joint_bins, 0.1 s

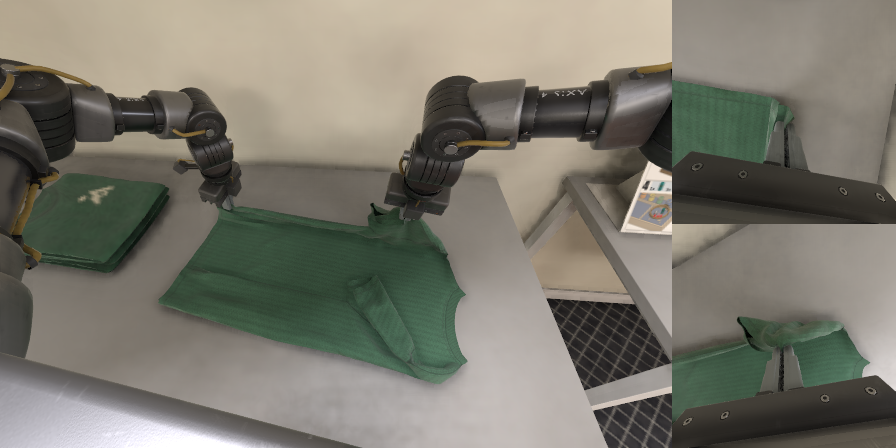R joints 103 7 -110 96 -67 -8 1, 575 -45 157, 32 5 -95, -3 -100 -6, 3. L joints 95 39 -120 81 -65 -5 37, 601 415 64, 15 17 -97, 99 -11 13, 3. Torso joints 741. Base. Head 12 50. Camera 126 16 632, 63 13 -77, 21 -98 0

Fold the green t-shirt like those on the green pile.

128 128 130 139 125 127 137 8 128 132 128 135 129 122 131 3 128 128 128 128 128 128
